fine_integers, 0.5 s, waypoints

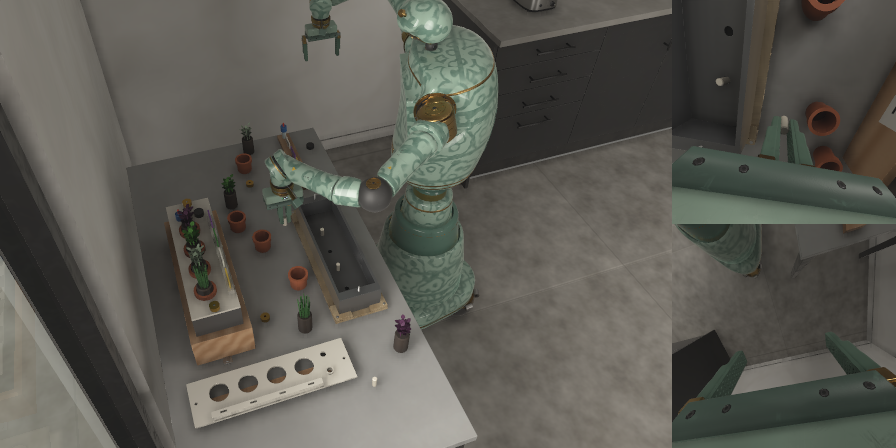R 399 -386 223, -1 0 -100, 95 30 0, 110. L 502 355 109, 0 1 -100, 94 33 1, 11. Base. Camera 353 1646 1438, 0 -69 -72, -100 0 0
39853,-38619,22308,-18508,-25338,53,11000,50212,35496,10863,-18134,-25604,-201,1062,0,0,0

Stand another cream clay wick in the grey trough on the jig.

39827,-38603,22335,-18513,-25346,61,11000,37192,49349,12722,-18087,-25510,64,0,3,-5,-1
